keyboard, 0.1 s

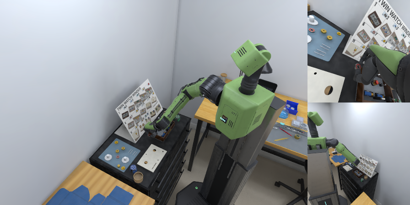R -7 1181 1013, 3 100 5, -76 -1 65, 7, tips 18 30 107, 18 62 108, 6 44 67, -10 41 59. Base. Camera 2147, 1 66 76, 100 -2 0

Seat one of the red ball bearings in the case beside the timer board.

> x3 B 0 0 -1.8
